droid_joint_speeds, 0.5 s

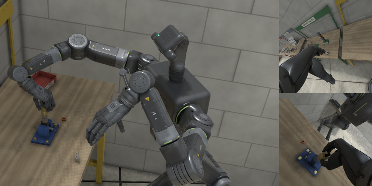R joints 104 39 -114 59 -50 109 40, 481 -319 159, 0 0 -100, -93 37 0, 22, tips 16 27 124, 23 65 125, 6 63 125, -10 40 64, -21 39 57. L joints 111 49 -52 105 83 -115 51, 419 245 458, 0 0 -100, -100 0 0, 96, tips 15 12 123, 21 -106 124, 4 -106 125, -13 -107 122, -28 -104 102. Torso joints 279. Base. Camera 852 1203 1381, -40 -71 -58, -90 43 10

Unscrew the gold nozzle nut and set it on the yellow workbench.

[0.24, -0.10, -0.24, 0.65, -0.80, -0.02, -1.50, 0.92, -0.001, 0.002, 0.000, -0.002, -0.004, 0.000, 0.000, -0.003, 0.000, 0.000, 0.000, -0.008, 0.002, 0.003, -0.005, 0.01, -0.01, 0.00, -0.01, 0.00, -0.01, 0.00, 0.00, 0.000, 0.000, 0.000, 0.000, 0.000, 0.000, 0.000, 0.000, 0.000, 0.000, 0.000, 0.000, 0.000, 0.000, 0.000, -0.004, 0.000, 0.000, 0.000]
